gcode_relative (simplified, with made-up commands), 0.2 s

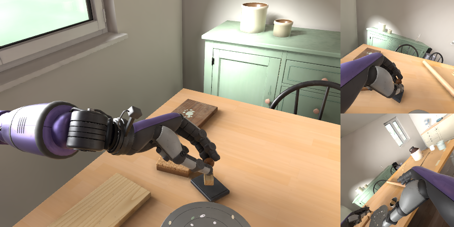R 646 -95 261, 15 95 -27, 99 -16 -1, 168, tips 26 -18 216, 37 182 218, 7 183 219, -22 184 213, -49 181 180. L 751 488 104, 68 -40 -62, -51 -86 -1, 17, tips 27 -59 217, 42 -102 220, 11 -101 219, -18 -75 98, -39 -73 89. Camera 528 -80 632, 18 83 -52, 97 -23 -3

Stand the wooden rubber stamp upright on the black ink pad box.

T1 G91 G1 X-0.2 Y-0.2 Z0.1
T2 G91 G1 X-0.6 Y-0.5 Z-0.5 A0.0 B0.0 C0.0 S2.5
T2 M100 (thumb) -0.7 2.5 0.9
T2 M100 (index) -0.1 -1.0 -0.2
T2 M100 (middle) 0.1 -1.9 0.7
